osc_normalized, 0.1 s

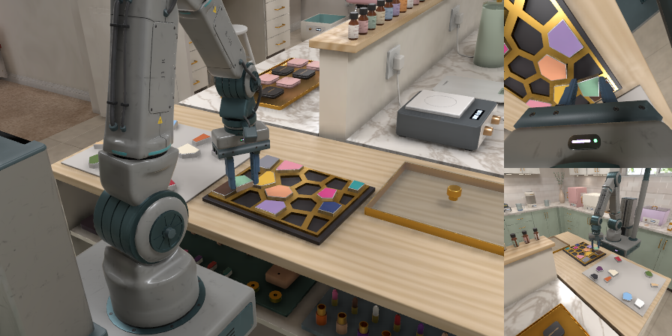R 389 52 59, 0 0 -100, -82 58 0, 41. Camera -382 -544 609, 71 53 -47, 57 -82 -5

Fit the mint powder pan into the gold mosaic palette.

[-0.013, -0.163, -0.003, -0.005, 0.002, 0.160, 0.44]
